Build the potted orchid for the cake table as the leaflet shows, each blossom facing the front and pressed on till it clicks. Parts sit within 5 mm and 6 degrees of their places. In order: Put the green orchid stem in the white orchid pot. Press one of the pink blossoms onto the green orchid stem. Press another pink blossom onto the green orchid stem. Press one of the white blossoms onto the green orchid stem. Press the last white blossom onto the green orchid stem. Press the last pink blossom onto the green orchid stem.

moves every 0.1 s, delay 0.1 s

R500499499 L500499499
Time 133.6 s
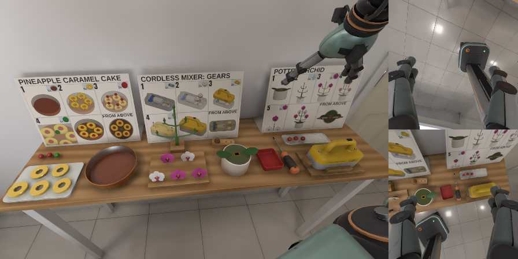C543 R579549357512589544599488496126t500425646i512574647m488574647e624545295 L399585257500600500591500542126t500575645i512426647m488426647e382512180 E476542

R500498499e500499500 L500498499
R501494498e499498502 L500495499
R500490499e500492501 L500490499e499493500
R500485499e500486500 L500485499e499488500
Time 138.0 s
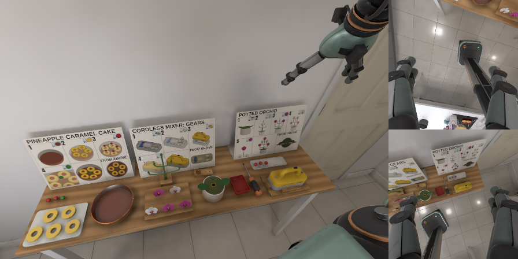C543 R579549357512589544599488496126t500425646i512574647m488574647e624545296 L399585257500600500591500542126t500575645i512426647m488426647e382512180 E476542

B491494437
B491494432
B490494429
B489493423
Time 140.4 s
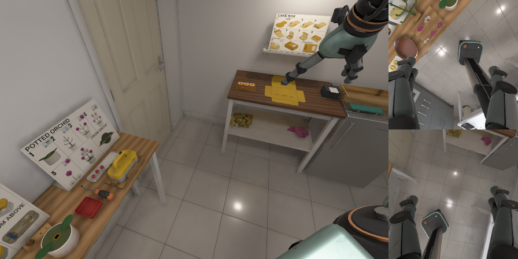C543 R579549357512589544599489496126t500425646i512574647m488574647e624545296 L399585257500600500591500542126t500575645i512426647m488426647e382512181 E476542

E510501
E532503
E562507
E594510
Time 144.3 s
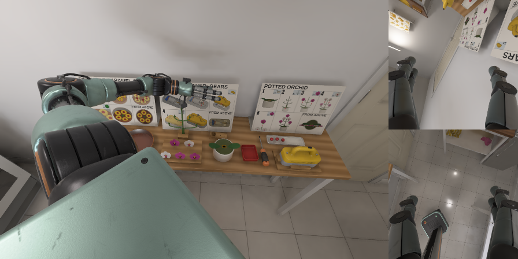C550 R643547191546589500523488403126t500425646i512574647m488574647e596543130 L517618404598518512480548585126t500575645i512426647m488426647e416574339 E550550

L489512508494493500500
L496503502
L499499499500499501500
hold
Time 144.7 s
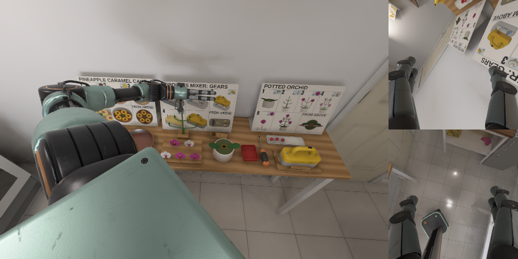C550 R643547191546589500523488403126t500425646i512574647m488574647e596543131 L514622407596520518474553581126t500575645i512426647m488426647e415575339 E550550

hold
L498500498494498495500t500493500i500507500m500507500
L496502497488496491500t500488500i500512500m500512500
L495504497485495489500t500489500i500511500m500511500
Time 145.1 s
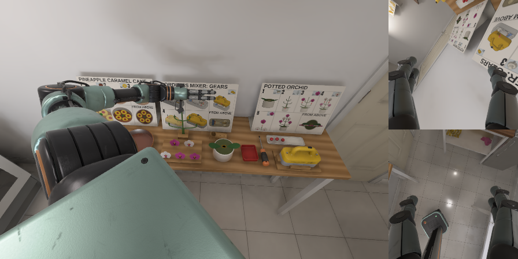C550 R643547191546589500523488403126t500425646i512574647m488574647e596543131 L513622406597515519476562575119t500569646i512433647m488433647e415578337 E550550

L495503497485495490500t500491500i500511500m500511500
L495503497485495489500t500493500i500511500m500511500
L495504497486495489500t500494500i500511500m500511500
L494504497486495489500t500494500i500511500m500511500
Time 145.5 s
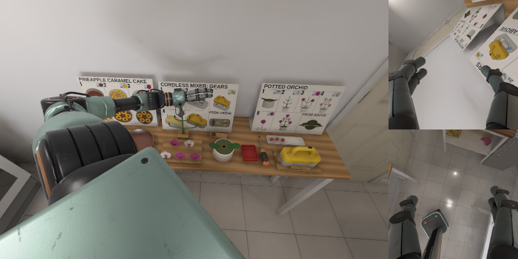C550 R643547191546589500523488403126t500425646i512574647m488574647e596543131 L511624406597504524482580557095t500558646i512446647m488446647e415584333 E550550

L494503497486496490500t500494500i500511500m500511500
L494504497486496490500t500493500i500511500m500511500
L494504496486496489500t500492500i500511500m500511500
L493504496485496489500t500491500i500505500m500505500
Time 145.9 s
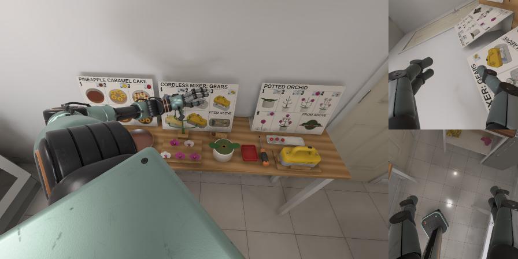C550 R643547191546589500523488403126t500425646i512574647m488574647e596543131 L509626405595495531493592537074t500550646i512459647m488459647e415589330 E550550

L493504497485495489500t500491500i500505500m500505500
L493505497485495489500t500491500
L492505497486496489500t500501500i500501500m500501500
L492505497486496489500t500493499i500508499m500508499
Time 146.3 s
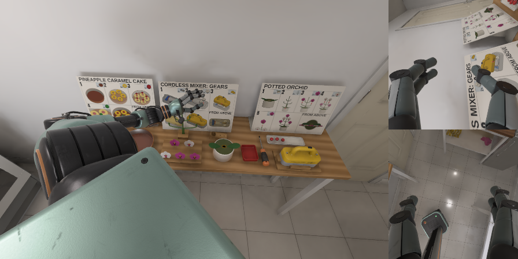C550 R643547191546589500523488403126t500425646i512574647m488574647e596543131 L506628404591487539507598516061t500541646i512463647m488463647e414593326 E550550

L491506496485496489500t500497500i500501500m500501500
L491506496486496489500t500491499i500507499m500507499
L490506497486495489500t500498500i500497500m500497500
L490507497486495489500
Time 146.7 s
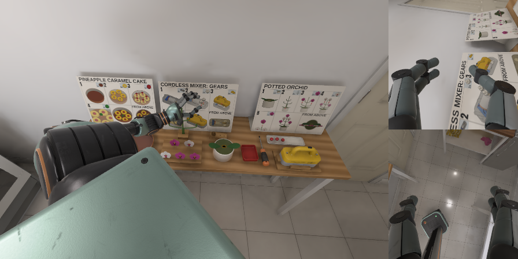C550 R643547191546589500523488403126t500425646i512574647m488574647e596543131 L502631403586482548523597495051t500535645i512468646m488468646e414597322 E550550

L489508496485496489500
L488508496486496489500t500501500
L487508496486495489500
L487508496485495489500
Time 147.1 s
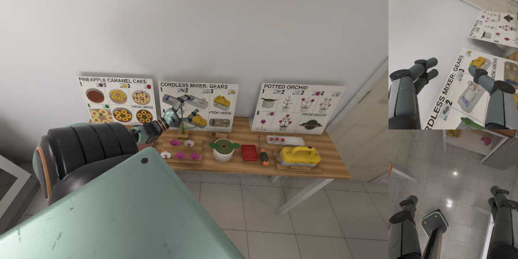C550 R643547191546589500523488403126t500425646i512574647m488574647e596543131 L498635402580480557538590479055t500536646i512464646m488464646e413599318 E550550

L487509495485495489500
L486510495486495489500
L486510496486495490500
L486510496486495489500
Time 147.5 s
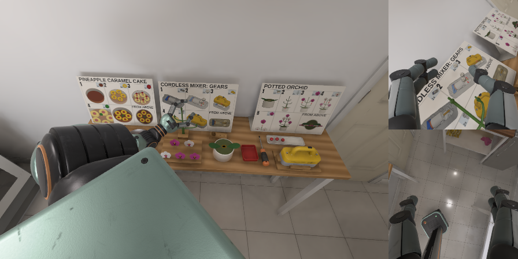C550 R643547191546589500523488403126t500425646i512574647m488574647e596543131 L491640401571482568555574462056t500537646i512464646m488464646e411600313 E550550

L485511495486495489500
L485511496485495489500
L486511496485495489500
L486510496486496489500
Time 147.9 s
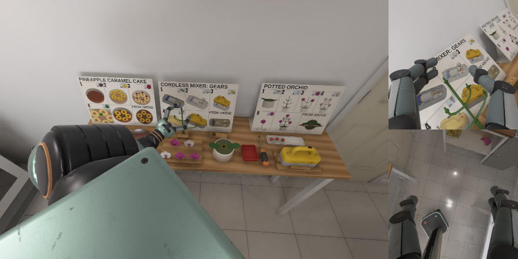C550 R643547191546589500523488403126t500425646i512574647m488574647e596543131 L485645399563487577570554452056t500537646i512464646m488464646e409600310 E550550

L486510496487496489500
L487510497486496488500
L488510497486496488500
L488509497486497488500
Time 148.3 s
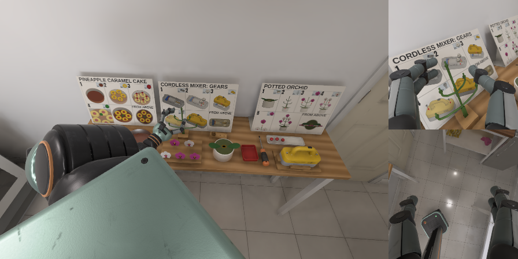C550 R643547191546589500523488403126t500425646i512574647m488574647e596543131 L480650398557493582580530448056t500537646i512464646m488464646e408600307 E550550

L489508497487497488500
L490508498487497487500
L490508498487498488500
L494504499492499492500
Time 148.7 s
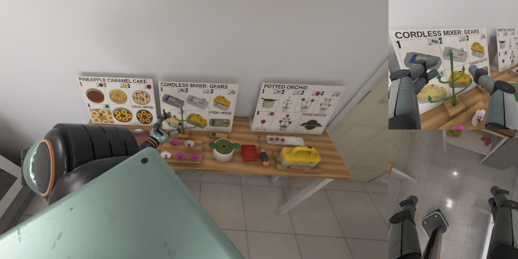C550 R643547191546589500523488403126t500425646i512574647m488574647e596543131 L475654398553499585585504447056t500537646i512464646m488464646e406598306 E550550

hold
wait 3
L499499499
hold
hold
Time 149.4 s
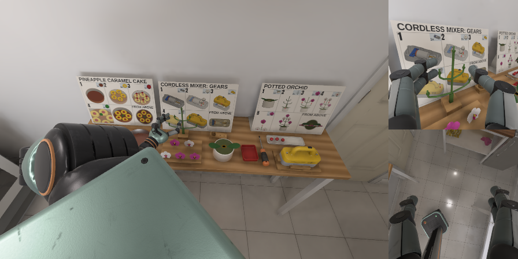C550 R643547191546589500523488403126t500425646i512574647m488574647e596543131 L475654397552500585585500448056t500537646i512464646m488464646e406598306 E550550

L500499499
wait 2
L501500503t500495500i500505500m500505500
L504500507
L506501510t500495500i500505500m500505500
L507501511t500495500i500505500m500505500
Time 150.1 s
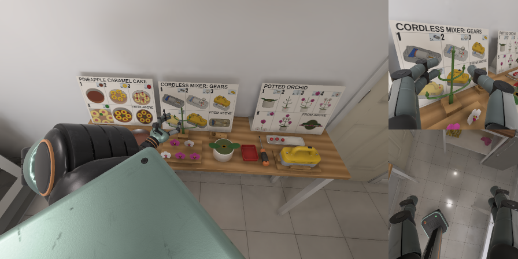C550 R643547191546589500523488403126t500425646i512574647m488574647e596543131 L476654400552500585585500448048t500533646i512468647m488468647e408600307 E550550

L508500512t500495500i500505500m500505500
L508500513t500495500i500505500m500505500
L508500513t500495500i500505500m500505500
L507499512t500495500i500505500m500505500
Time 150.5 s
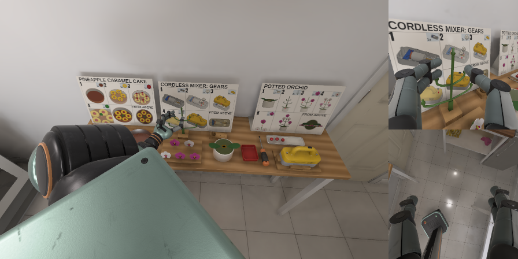C550 R643547191546589500523488403126t500425646i512574647m488574647e596543131 L480654405552500585585500448037t500527646i512473647m488473647e412603309 E550550

L506499510t500495500i500505500m500505500
L505499509t500495500i500505500m500505500
L503499507t500495500i500505500m500505500
L502499504t500495500i500505500m500505500
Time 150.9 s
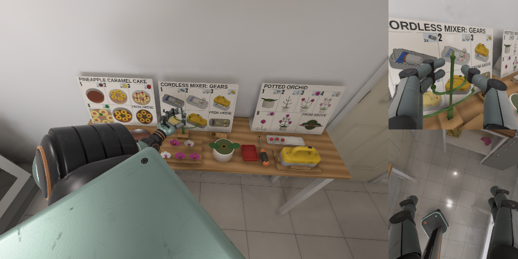C550 R643547191546589500523488403126t500425646i512574647m488574647e596543131 L482654409552500585585500448027t500522646i512478647m488478647e414605310 E550550

L501500502t500495500i500505500m500505500
L500499501t500495500i500505500m500505500
L500499501t500495500i500505500m500505500
Lt500495500i500505500m500505500
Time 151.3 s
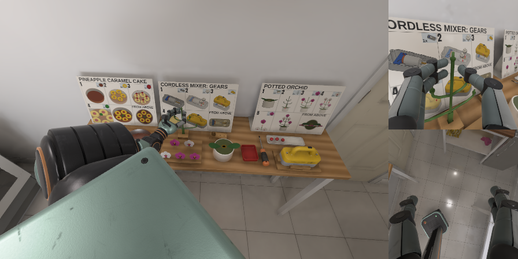C550 R643547191546589500523488403126t500425646i512574647m488574647e596543131 L483655411552500585585500448015t500516646i512484647m488484647e415606311 E550550

Lt500495500i500505500m500505500
L499499499t500495500i500505500m500505500
Lt500495500i500505500m500505500
Lt500498499i500501499m500501499
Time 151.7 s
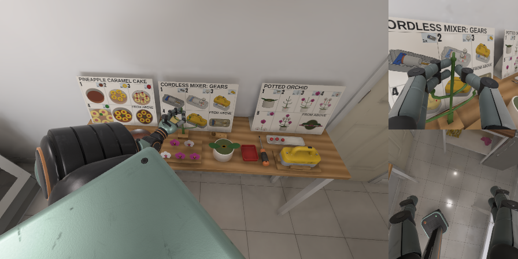C550 R643547191546589500523488403126t500425646i512574647m488574647e596543131 L483655411552500585585500448005t500511646i512489647m488489647e415606311 E550550

Lt500495497i500503498m500503498
Lt500492496i500505497m500506497
Lt500491496i500507497m500507497
hold
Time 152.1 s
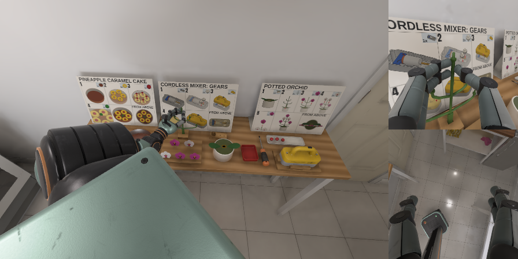C550 R643547191546589500523488403126t500425646i512574647m488574647e596543131 L483655411552500585585500448003t500509645i512490646m488490646e415606311 E550550

L499498499
L499494499
L499489499
L499484500
L500480499
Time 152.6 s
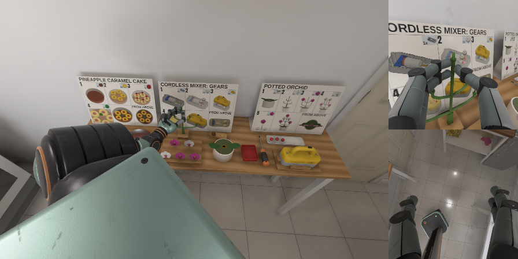C550 R643547191546589500523488403126t500425646i512574647m488574647e596543131 L483651411552500585585500448003t500509645i512490646m488490646e412602313 E550550

L505478496
L511478493
L522480487
L533483481
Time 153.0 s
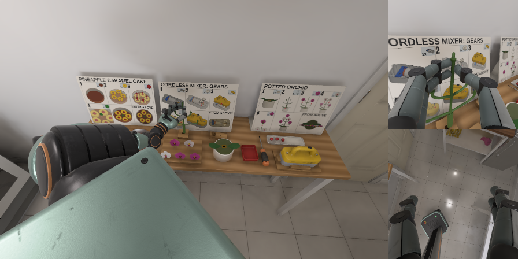C550 R643547191546589500523488403126t500425646i512574647m488574647e596543131 L487643409552500585585500448003t500509645i512490646m488490646e409596315 E550550

L540486477500500499500
L544487474501499499500
L545487473502498498500
L544488473503496498500
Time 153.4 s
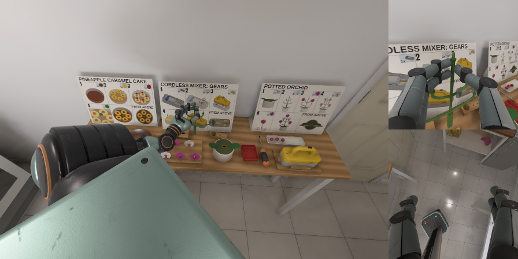C550 R643547191546589500523488403126t500425646i512574647m488574647e596543131 L503638400551499586586500449003t500509645i512490646m488490646e413605309 E550550

L543491472502496498500
L543494470500497499500
L540499468498499502500
L536503468497501504500
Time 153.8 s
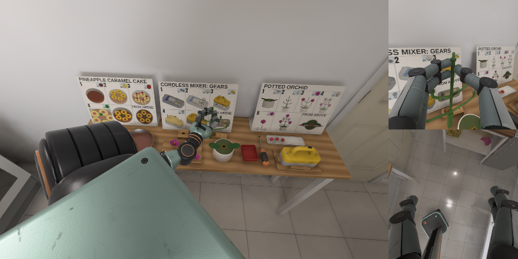C550 R643547191546589500523488403126t500425646i512574647m488574647e596543131 L524634387545497589589499454003t500509645i512490646m488490646e436625287 E550550

L521502480
L505501493
L497501500500502500500
hold
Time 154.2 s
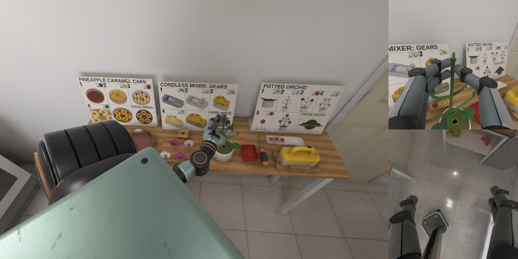C550 R643547191546589500523489403126t500425646i512574647m488574647e595543132 L532635380546500589589501454003t500509645i512490646m488490646e441628281 E550550

hold
hold
hold
L499499499
